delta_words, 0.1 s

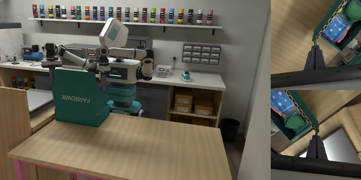R -574 471 1503, -1 100 -3, -85 -2 -53, 2. L -199 470 1408, -1 100 -4, -50 3 86, 3. Base. Camera 747, 1 32 95, 100 -4 0

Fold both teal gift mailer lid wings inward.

R right 5 away 3 cw 5 open 2 L left 3 down 1 away 5 ccw 5 open 2 B500500500
